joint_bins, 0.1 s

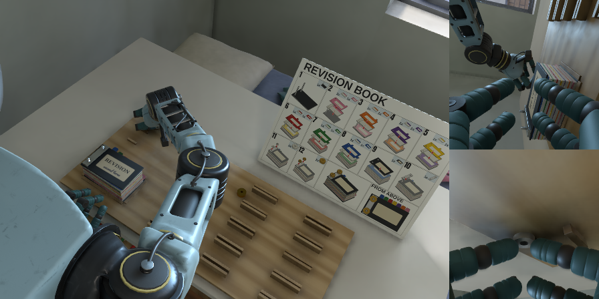R joints 71 -6 -95 45 72 -41 -80, 609 119 16, 39 39 -84, -71 70 0, 8, tips 19 -12 109, 19 13 109, -19 10 109, -19 -10 109. L joints 10 32 -104 127 -82 -99 97, 266 45 105, 99 -7 -10, -11 -17 -98, 17, tips 19 17 131, 19 -16 131, -19 -16 131, -19 16 131. Torso joints 672. Base. Camera -67 -373 897, 60 24 -77, 47 -88 9

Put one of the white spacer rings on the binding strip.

128 128 128 128 128 128 128 23 128 128 128 128 128 128 128 127 128 128 129 128 128 128 128 128 128 128 128 39 128 128 128 128 128 128 128 128 128 128 128 128 128 128 128 128
